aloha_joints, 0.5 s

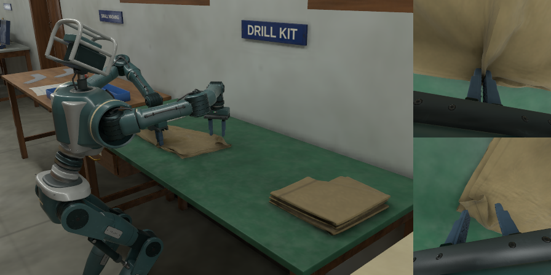R joints 102 29 -103 73 -78 87 6, 558 -178 868, -1 0 -100, -59 81 0, 46. L joints 114 12 -114 113 100 -65 94, 359 3 820, 8 0 -100, -1 -100 0, 5. Torso joints 262. Base. Camera -539 -1602 1519, 55 76 -35, 80 -60 -4
[1.984, 0.209, -1.998, 1.971, 1.754, -1.131, 1.645, 0.05, 1.776, 0.514, -1.791, 1.278, -1.363, 1.518, 0.108, 0.42, 0.262, 0.000, 0.000, 0.000]

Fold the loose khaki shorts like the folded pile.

[1.983, 0.208, -1.999, 1.971, 1.754, -1.131, 1.644, 0.00, 1.707, 0.529, -1.818, 1.302, -1.406, 1.437, 0.201, 0.39, 0.262, 0.000, 0.000, 0.000]
